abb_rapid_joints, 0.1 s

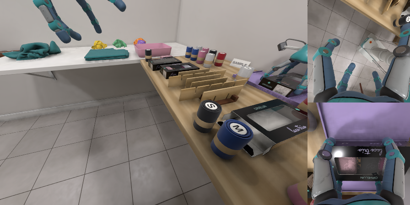R joints 82 68 -103 67 111 -64 126, 531 -487 36, 0 0 -100, -45 -89 0, 126, tips 0 -72 122, 73 0 122, 0 73 122, -73 0 122. L joints 92 65 -77 112 -73 72 -25, 431 167 199, 3 -26 -96, -1 -97 26, 106, tips 0 98 106, 63 0 123, 0 -21 123, -63 0 123. Torso joints 411. Base. Camera 163 3 215, 78 3 -62, 4 -100 0
T_ROB_R: MoveAbsJ [81.6,68.0,-102.8,66.6,110.7,-64.3,125.9], vmax, fine, tool0;
T_ROB_R: g_MoveTo 126.1;
T_ROB_R: Set_thumb [0.0,-72.5,122.2];
T_ROB_R: Set_index [73.2,0.0,121.9];
T_ROB_R: Set_middle [0.0,72.6,122.0];
T_ROB_R: Set_ring [-72.9,0.0,122.0];
T_ROB_L: MoveAbsJ [92.4,65.0,-77.3,112.2,-73.0,71.7,-25.2], vmax, fine, tool0;
T_ROB_L: g_MoveTo 106.2;
T_ROB_L: Set_thumb [0.0,98.4,105.7];
T_ROB_L: Set_index [62.9,0.0,123.2];
T_ROB_L: Set_middle [0.0,-21.2,123.0];
T_ROB_L: Set_ring [-62.8,0.0,123.4];
Set_torso [411.1];
Set_base [0.0,0.0,0.0];

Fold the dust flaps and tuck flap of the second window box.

T_ROB_R: MoveAbsJ [81.5,68.0,-102.8,66.6,110.7,-64.3,125.9], vmax, fine, tool0;
T_ROB_R: g_MoveTo 125.9;
T_ROB_R: Set_thumb [0.0,-74.5,122.2];
T_ROB_R: Set_index [74.2,0.0,121.9];
T_ROB_R: Set_middle [0.0,74.6,122.0];
T_ROB_R: Set_ring [-73.4,0.0,122.1];
T_ROB_L: g_MoveTo 106.3;
T_ROB_L: Set_index [62.3,0.0,123.0];
T_ROB_L: Set_middle [0.0,-21.2,122.9];
T_ROB_L: Set_ring [-62.2,0.0,123.2];
Set_base [0.2,0.0,0.0];
